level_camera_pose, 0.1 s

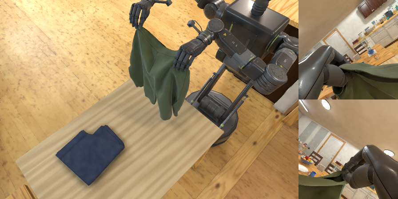R -52 672 831, -29 56 -77, -20 -83 -53, 0, tips 17 38 124, 22 51 126, 4 47 126, -12 47 122, -27 49 110. L 115 703 613, -46 77 -44, 56 64 53, 0, tips 16 -40 125, 21 -54 126, 3 -49 126, -12 -47 121, -28 -49 109. Base. Camera 1965, 0 85 53, 100 1 0
R487668458471556423480417447000t500500500i500500500m500500500r500500500l500500500 L529676403454577456556564553000t500500500i500500500m500500500r500500500l500500500 B500500500

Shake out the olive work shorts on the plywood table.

R486668461470557423480418447000t504540476i495472485m501487492 Lt505456473i497527486m503514491r500499500
